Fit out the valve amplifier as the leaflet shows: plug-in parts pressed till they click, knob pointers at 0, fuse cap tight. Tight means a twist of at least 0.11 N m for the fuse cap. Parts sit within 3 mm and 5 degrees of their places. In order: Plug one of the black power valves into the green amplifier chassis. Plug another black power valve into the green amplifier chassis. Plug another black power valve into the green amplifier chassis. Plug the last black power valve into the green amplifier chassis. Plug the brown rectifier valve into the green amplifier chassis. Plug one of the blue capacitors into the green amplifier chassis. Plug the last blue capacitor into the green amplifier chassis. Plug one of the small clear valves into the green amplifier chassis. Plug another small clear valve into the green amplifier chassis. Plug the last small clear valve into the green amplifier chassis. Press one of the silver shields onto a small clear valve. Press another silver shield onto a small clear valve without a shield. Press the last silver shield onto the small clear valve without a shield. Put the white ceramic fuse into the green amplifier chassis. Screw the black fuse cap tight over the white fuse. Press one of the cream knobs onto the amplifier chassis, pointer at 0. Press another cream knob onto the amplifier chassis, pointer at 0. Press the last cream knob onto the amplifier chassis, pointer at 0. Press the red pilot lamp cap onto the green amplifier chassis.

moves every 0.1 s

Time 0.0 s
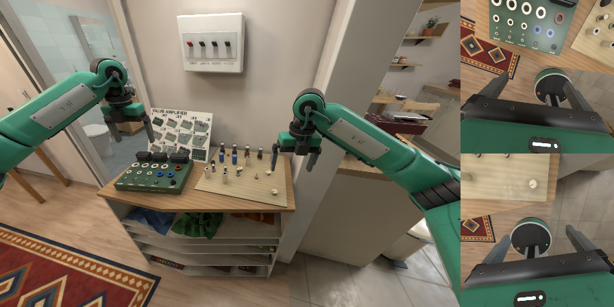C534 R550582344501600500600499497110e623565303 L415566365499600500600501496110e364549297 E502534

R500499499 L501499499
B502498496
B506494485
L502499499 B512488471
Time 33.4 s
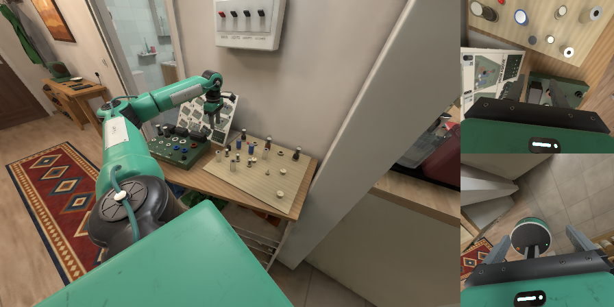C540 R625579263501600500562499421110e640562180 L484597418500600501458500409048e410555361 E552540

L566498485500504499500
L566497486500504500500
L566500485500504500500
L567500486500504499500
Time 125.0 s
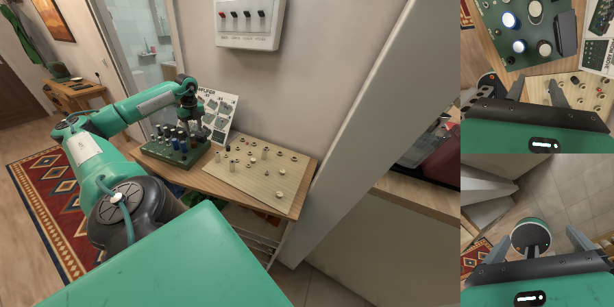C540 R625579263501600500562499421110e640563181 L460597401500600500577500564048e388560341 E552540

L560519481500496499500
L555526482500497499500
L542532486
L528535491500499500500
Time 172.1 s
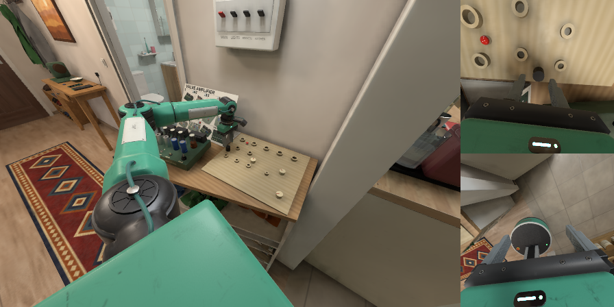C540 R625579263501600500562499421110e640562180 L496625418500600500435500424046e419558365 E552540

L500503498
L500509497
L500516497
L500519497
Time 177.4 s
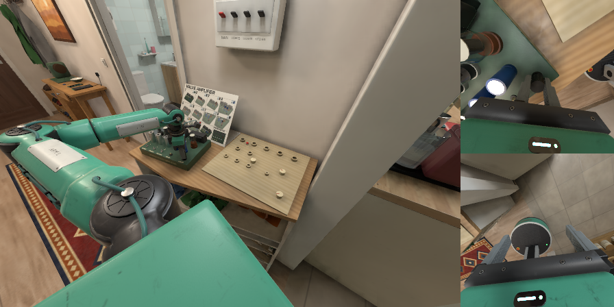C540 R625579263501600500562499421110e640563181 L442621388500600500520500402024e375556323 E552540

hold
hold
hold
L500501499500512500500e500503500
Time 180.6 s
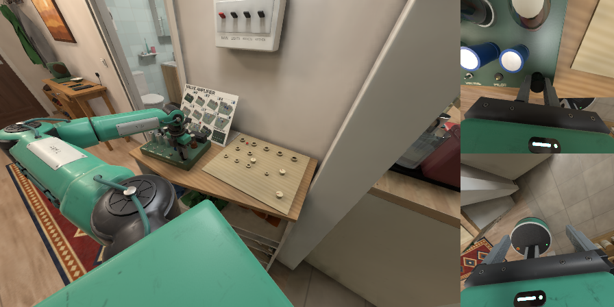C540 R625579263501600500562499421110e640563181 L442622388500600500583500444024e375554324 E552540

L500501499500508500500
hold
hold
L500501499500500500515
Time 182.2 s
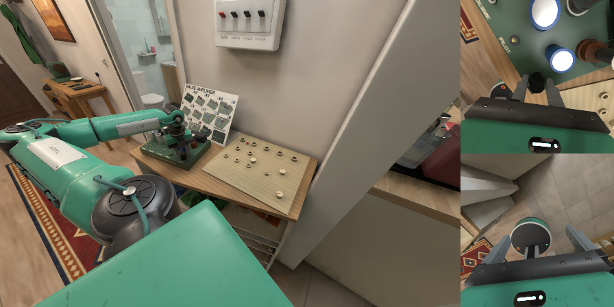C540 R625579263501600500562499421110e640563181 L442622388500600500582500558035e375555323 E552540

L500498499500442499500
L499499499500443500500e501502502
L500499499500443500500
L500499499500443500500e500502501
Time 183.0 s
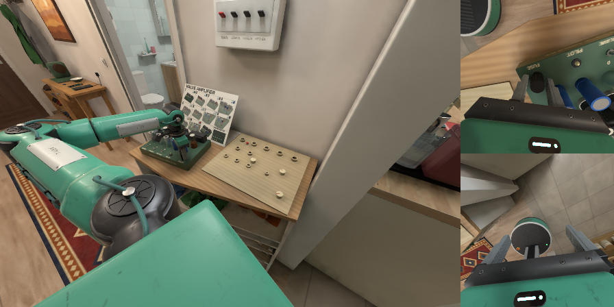C540 R625579263501600500562499421110e640563181 L442622388501600500435501576035e375555323 E552540

L499499499500443500500
L500498499500443500500e501502502
L500499498500443500500
L500499498500443500500e501502502
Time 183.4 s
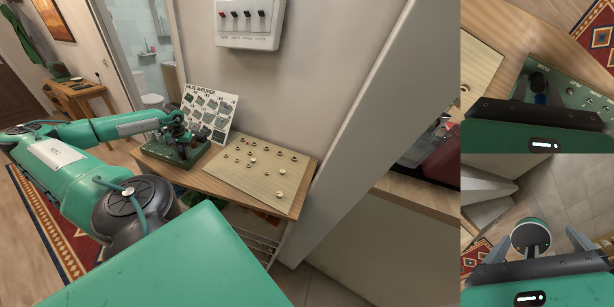C540 R625579263501600500562499421110e640563181 L442622388500600500400500504035e375556323 E552540

L500499499500443500500
L500498499500442500500e500502502
L500499499500443500500
L500499499500443500500e500502502
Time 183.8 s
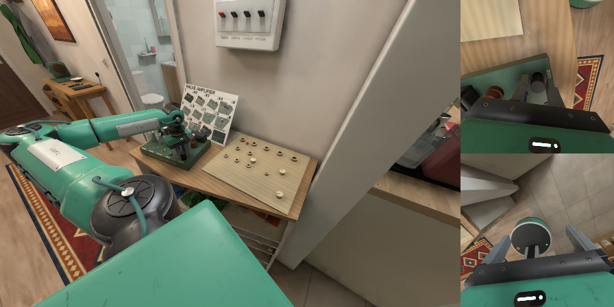C540 R625579263501600500562499421110e640563181 L442622388500600500429500429035e375556323 E552540

L500499499500443500500
L499499499500442500500e500502502
L499499498500442500500
L500499498500445499500e500502502
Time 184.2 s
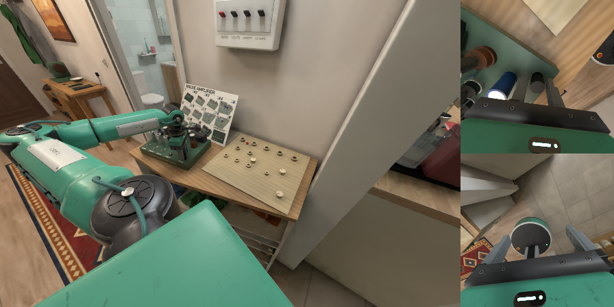C540 R625579263501600500562499421110e640563181 L442622388500600500505500400035e375556323 E552540

L500498499500455499500
L500498499500467500465
L500499499500481500500e501501503
hold
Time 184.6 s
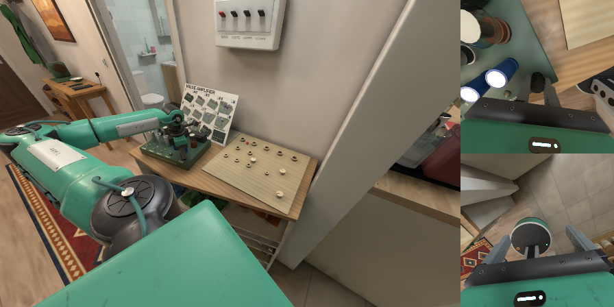C540 R625579263501600500562499421110e640563181 L442621388500600500543500410024e375556323 E552540

L500499499
L500499499500502500500
L500499499500512500500
L500499499500524500500
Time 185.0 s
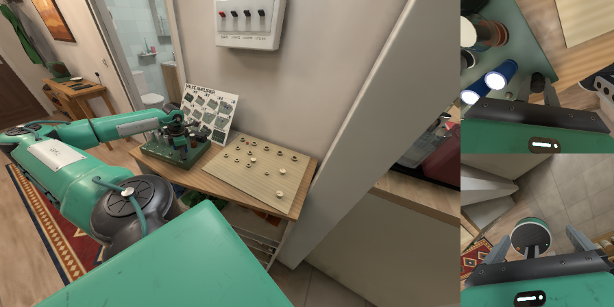C540 R625578263501600500562499421110e640563181 L442621388500600500534500406024e375556323 E552540

L500499499500539500500e500501502
L500499499500551500500
L500499499500556500500e500501502
L500499499501557500500
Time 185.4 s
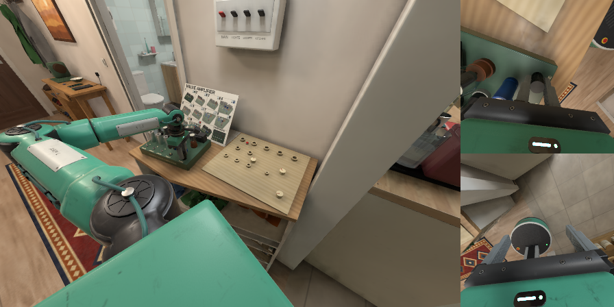C540 R625579263501600500562499421110e640563181 L442621388500600500463500407024e375556323 E552540

L500499499501557500500e500500501
L500499499500557500500
L500499499501557500500e501500502
L500499499501558500500
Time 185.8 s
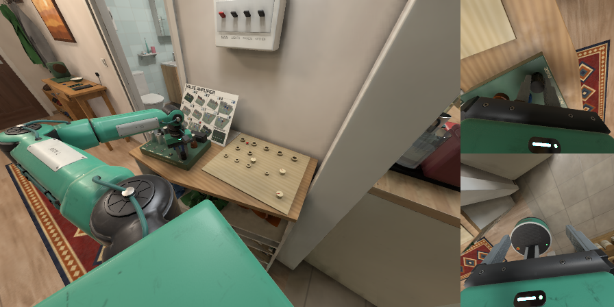C540 R625579263501600500562499421110e640563181 L442622388500600500407500464024e375556323 E552540

L500499499501558500500e501501502
L500499499501557500500
L500499499501557500500e501502502
L500499499501557500500
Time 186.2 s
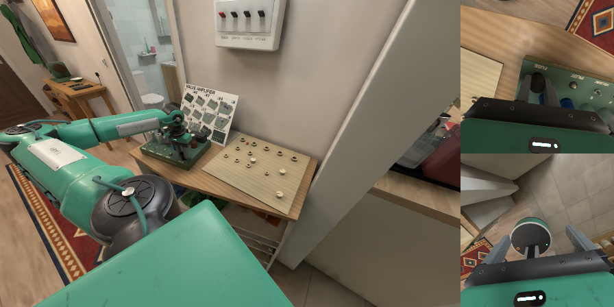C540 R625579263501600500562499421110e640563181 L442622388500600499410500544024e375556323 E552540

L500499499501558500500e501501502
L500499499501558500500
L500499499501557500500e500499500
L500499499501557500500
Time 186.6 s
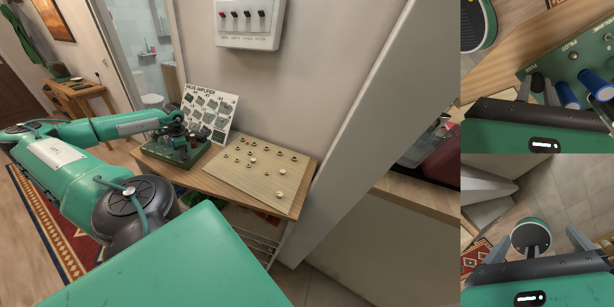C540 R625579263501600500562499421110e640563181 L442621388500600499472501596024e375555323 E552540

L500499499501557500500e500502501
L500499499501557500500
L501499499501558499500e501500501
L501499499501558500500
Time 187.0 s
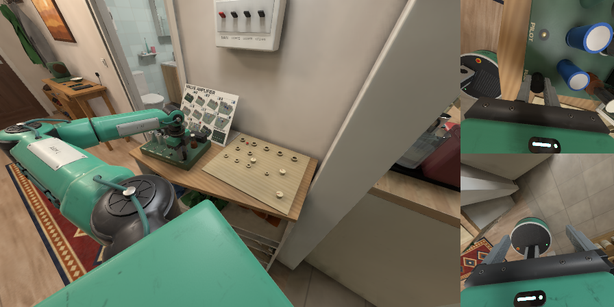C540 R625579263501600500562499421110e640563181 L442622388500600500552501585024e376554323 E552540

L500499499501557500500e500500500
L500500499500557499500
L500500499500557500500e500501501
L500500499501557500500
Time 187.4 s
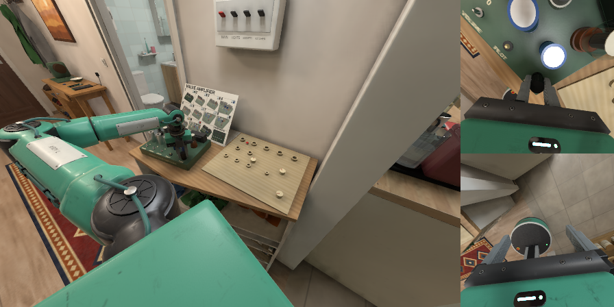C540 R625579263501600500562499421110e640563181 L442622388500600500598501520024e375554324 E552540

L500500499500558499500e500500500
L500500499500556500500
L500500499500546500500e500502501
L500499499500533500500
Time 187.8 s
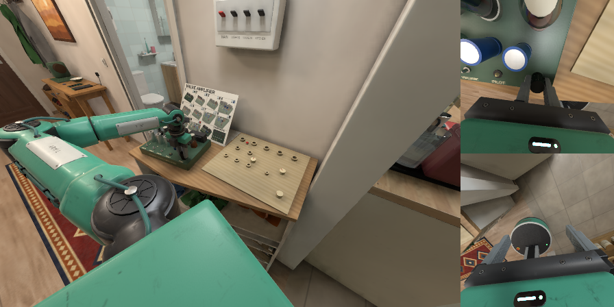C540 R625579263501600500562499421110e640563181 L442622388500600500587500450024e375554323 E552540

L500499499500518499500
hold
L500499499500501500500
hold
L500499499500500500515
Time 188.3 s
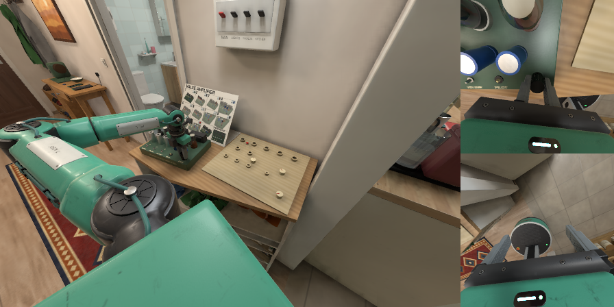C540 R625579263501600500562499421110e640563181 L442622388500600500581500441024e376554323 E552540

L500499499500500500511
hold
hold
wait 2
L500499499500498500500
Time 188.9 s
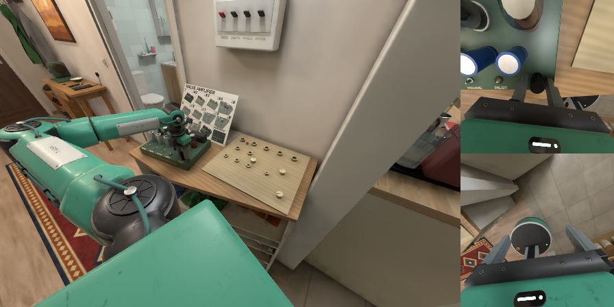C540 R625579263501600500562499421110e640563181 L442622388500600500581500441035e376554323 E552540

L500499498500488500500
L500499498501476500500
L500499499501461500500e500504501
L499499499500450499500
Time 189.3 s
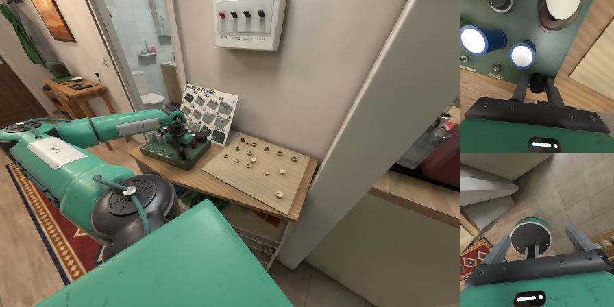C540 R625579263501600500562499421110e640563181 L442622388500600500598500480035e375555323 E552540

L500499499500444499500
L499499498500443500500e501502502
L500498499500443500500
L500498499500443499500
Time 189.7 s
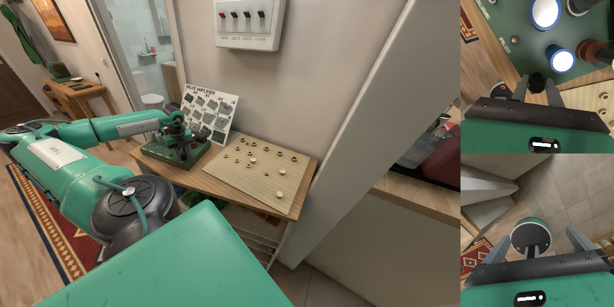C540 R625579263501600500562499421110e640563181 L442622388500600500582500558035e375555323 E552540

L500499499500442499500e501502502
L500499498500442500500
L500499499500443500500e501502502
L500499498500443500500
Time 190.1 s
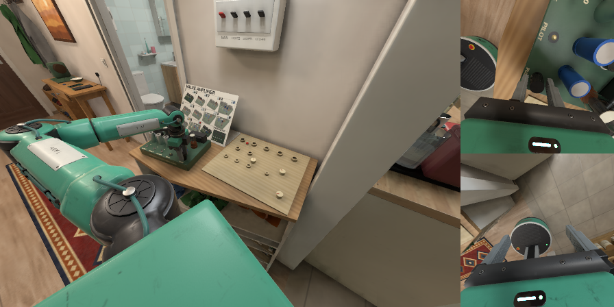C540 R625579263501600500562499421110e640563181 L442622388500600500512500599035e375555323 E552540

L500498499500443499500e500503501
L500498499500443500500
L499499499500443500500e501503502
L500500498500442500500
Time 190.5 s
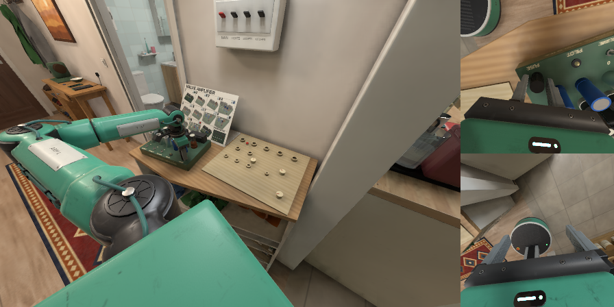C540 R625579263501600500562499421110e640563181 L442622388500600500435500576035e375555323 E552540

L500499499500442500500
L500498499500443500500e500500501
L500498499500443500500
L500499498500443500500e499503500
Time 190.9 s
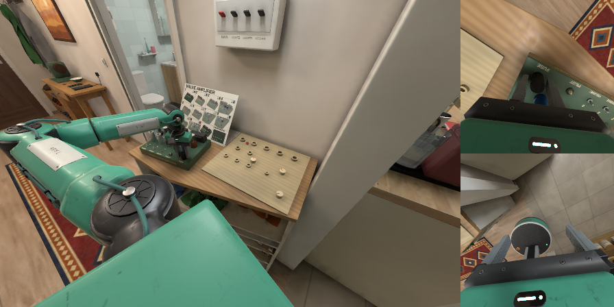C540 R625579263501600500562499421110e640563181 L442622388500600499401500514035e375555323 E552540

L500499498500443500500
L500499499500443500500e499501500
L499499499500443500500
L500499499500442500500e499503502
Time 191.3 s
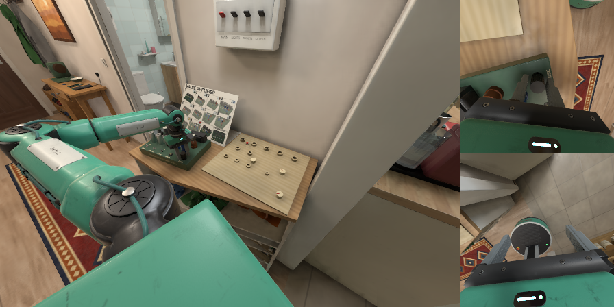C540 R625579263501600500562499421110e640563181 L442622388500600500429500429035e375556323 E552540

L500499498500442500500
L500499499500443500500e500502501
L499499499500443500500
L500499499500445500500e500503502
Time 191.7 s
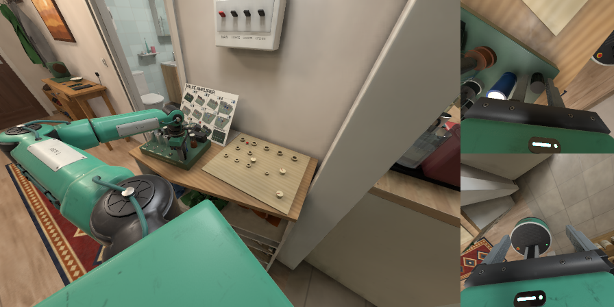C540 R625579263501600500562499421110e640563181 L442622388500600500504500400035e375556323 E552540

L500498499500454500500
L500498499500466500465
L500499498500482500500
L500499498
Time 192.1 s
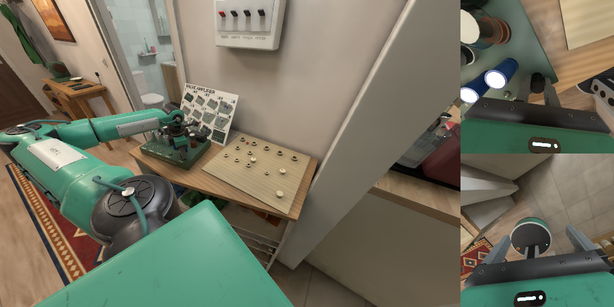C540 R625578263501600500562499421110e640562181 L442621388500600500544500410025e375556323 E552540

hold
L500499499500502500500
L500499499500511500500e500502501
L500499499500524500500
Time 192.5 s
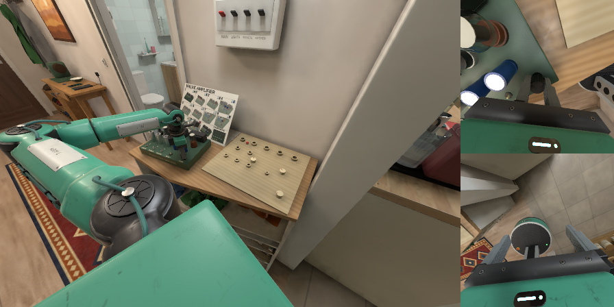C540 R625578263501600500562499421110e640562181 L442621388500600500538500408024e375556323 E552540

L500499499500539500500e500501501
L500499499500551500500
L500499499500556500500e500500501
Re500497499 L500499499501557500500
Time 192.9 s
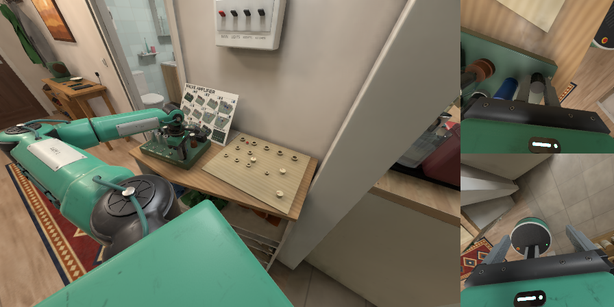C540 R625578263501600500562499421110e640562181 L442621388500600500463500407024e375555323 E552540

L500499499501557500500e500500501
L500499499500557500500
L500499499500557500500e500501501
L500499499501558500500
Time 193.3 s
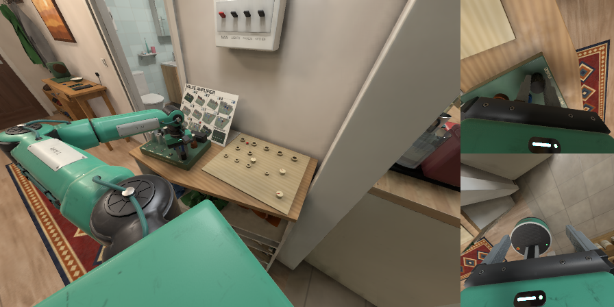C540 R625579263501600500562499421110e640562181 L442622388500600499407500464024e375556323 E552540

L500499500501558500500e500501501
L500499500501557500500
L500499500501557500500e500502501
L500499500501557500500
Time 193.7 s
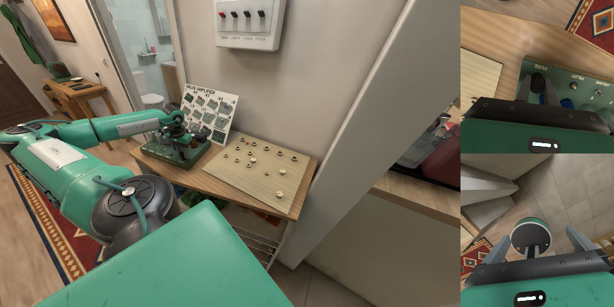C540 R625579263501600500562499421110e640562181 L442622388500600499410500544024e375555323 E552540

L500499500501557500500e500501501
L500499500501557500500
L500499500501558500500e500500501
L500499499501558500500
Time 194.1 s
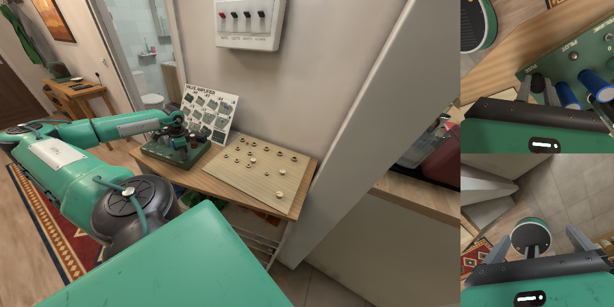C540 R625579263501600500562499421110e640563181 L442623388500600499472501596024e376556323 E552540

L501499499501557500500e500499500
L501499499501557500500
L501499499501558500500e500502501
L501499499501558499500
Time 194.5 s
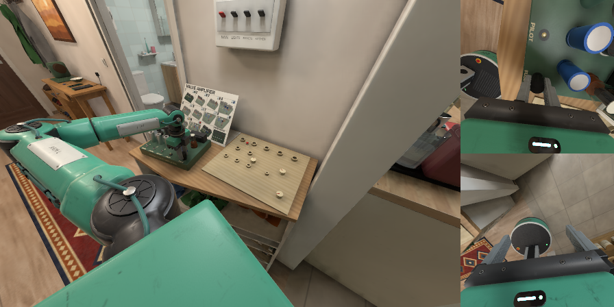C540 R625579263501600500562499421110e640563181 L442623388500600499552501585024e376555323 E552540

L500499499501557499500e500501500
L500499499501557500500
L500499499501557500500e501500501
L501499499500558500500
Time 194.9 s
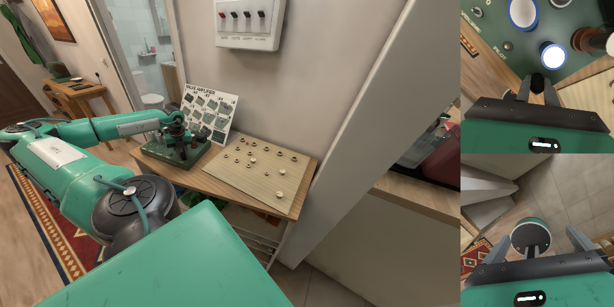C540 R625579263501600500562499421110e640562181 L442622388500600500598500520024e376554323 E552540

L500499499500558500500e501501502
L500499499501555499500
L500499499500546499500
L500499499500534500500e501502502
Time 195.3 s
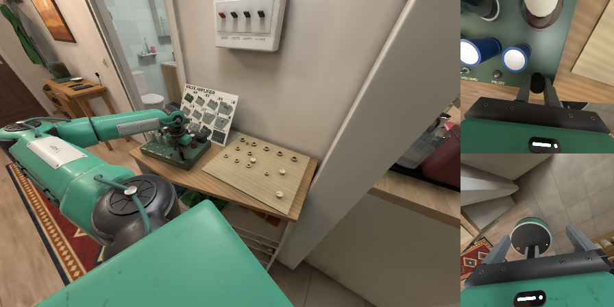C540 R625579263501600500562499421110e640563181 L442623388500600500587500450024e376554324 E552540

L500499499500518500500
L500499499500506499500
hold
hold
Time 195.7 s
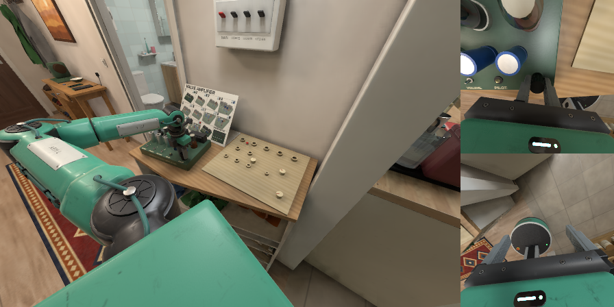C540 R625579263501600500562499421110e640563181 L442622388500600500581500441024e375555323 E552540

L500499499500500500514
L500499499500500500510
hold
hold
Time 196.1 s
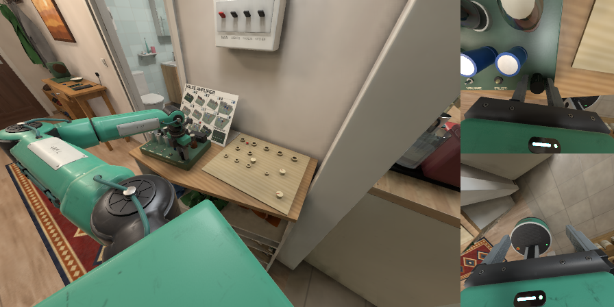C540 R625579263501600500562499421110e640563181 L442623388500600500581500441034e376555323 E552540

L500499498500498499500
L500499498500489499500
L500499499500477500500
L500499499500462500500e501501502
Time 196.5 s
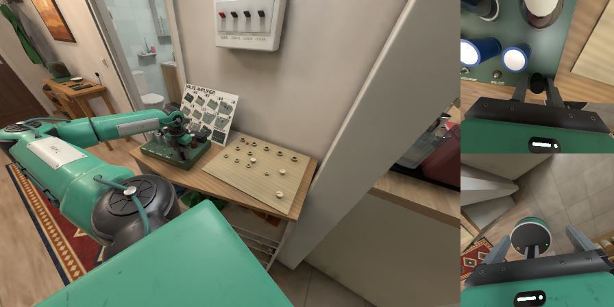C540 R625579263501600500562499421110e640563181 L442623388500600499592500461034e376554323 E552540

L500499499500450500500
L499498499500445500500e499501499
L500498498500444500500
L500499498500444500500e500503501
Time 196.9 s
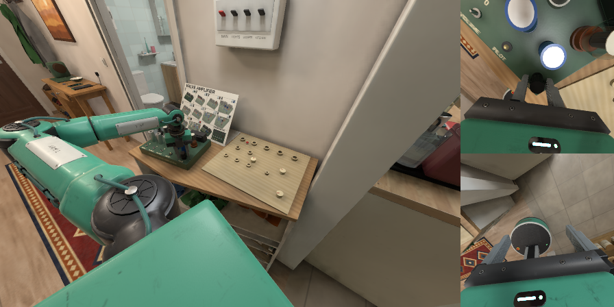C540 R625578263501600500562499421110e640562181 L442622388500600500592500538034e375554323 E552540

L500499499500444500500
L500499499500444500500e500501501
L500499499500444500500
L500498499500444500500e500503501
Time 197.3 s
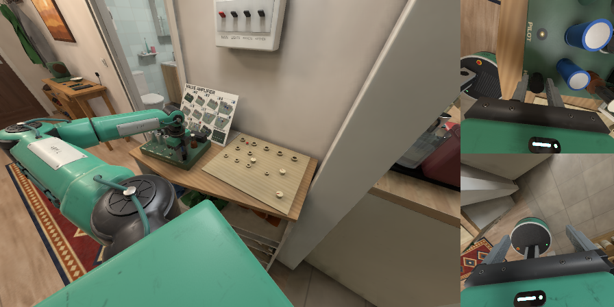C540 R625579263501600500562499421110e640563181 L442622388500600500536501593034e376555323 E552540

L500499499500446500500
L499499498501455499500
L499499498501467500465
L500498499500482500500e500502501
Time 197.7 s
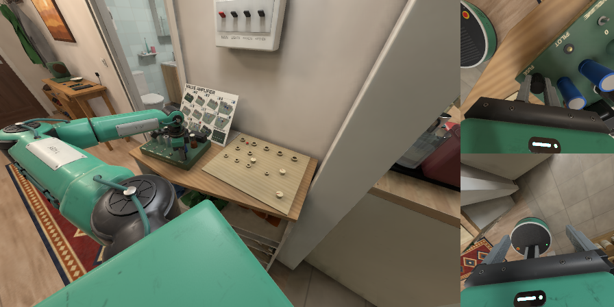C540 R625579263501600500562499421110e640562181 L442622388500600500479500598024e375554323 E552540

hold
hold
L501498499500502500500
L501498499500512500500
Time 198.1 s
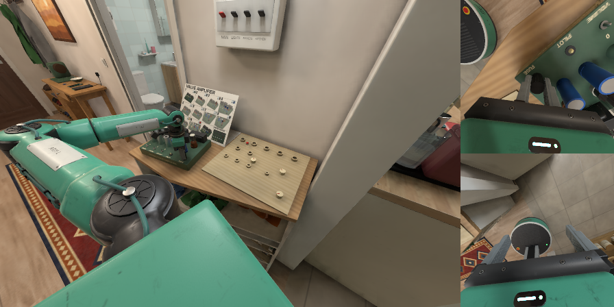C540 R625579263501600500562499421110e640562181 L442622388500600500479500598024e375555323 E552540

L501498499500524500500
L501499499500539500500e500501501
L501499499500550500500
L501499499500556500500e500500501
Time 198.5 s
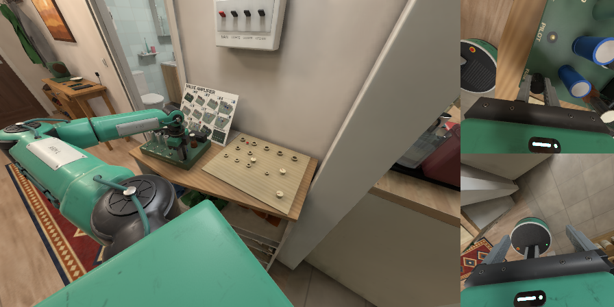C540 R625579263501600500562499421110e640562181 L442622388500600500536500593024e376554323 E552540

L501499499500558500500
L501499499500558500500e500500501
L501499499501557500500
L501499499501557500500e501502502
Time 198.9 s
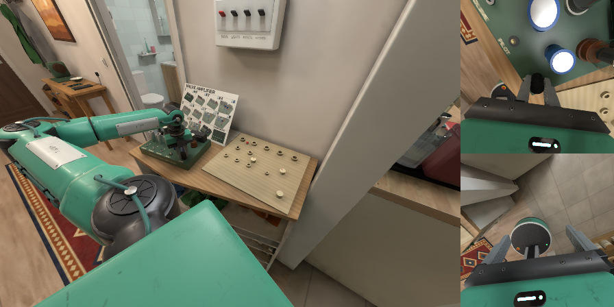C540 R625578263501600500562499421110e640562181 L442622388500600500592500538024e376554323 E552540

L500499499501557500500
L500499499501557500500e501501502
L500499499501555500500
L500499499501546500500
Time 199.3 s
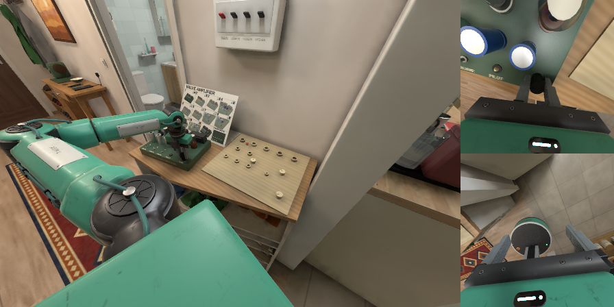C540 R625580263501600500562499421110e640563181 L442623388500600500596500471025e375555323 E552540

L500499498500535500500e501501502
L500499500500520500500
hold
L501499501501502500500
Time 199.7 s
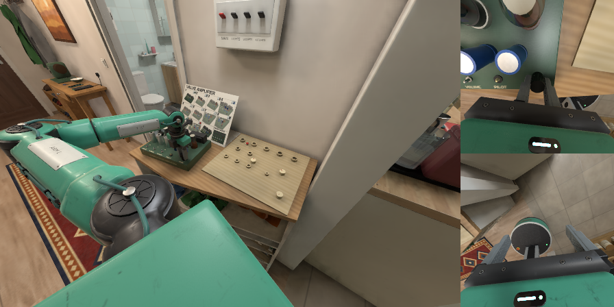C540 R625580263501600500562499421110e640563181 L442623388500600499581500442024e376555324 E552540

hold
L501499501501500500514
L501499501501500500511
hold
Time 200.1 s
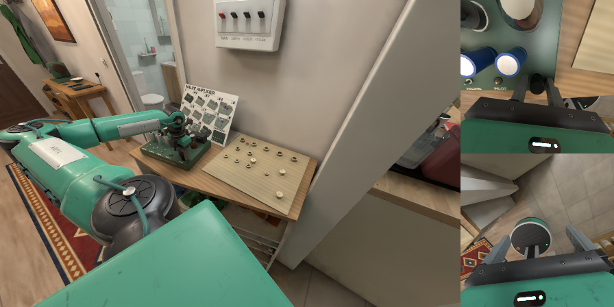C540 R625580263501600500562499421110e640563181 L442623388500600500581500441035e376555324 E552540

L499498498
hold
hold
hold
hold
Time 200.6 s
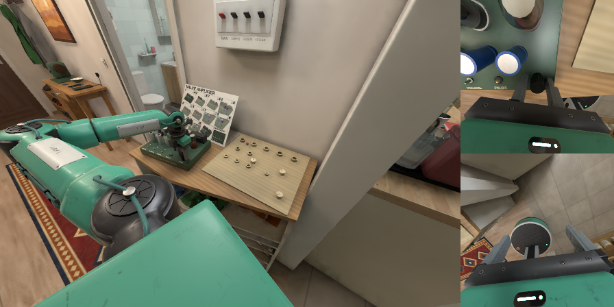C540 R625580263501600500562499421110e640563181 L442623388500600500581500441035e375555323 E552540

L500499499500488499500
L500499499500474499500
L500499498500458500500e502501503
L500499498500447500500
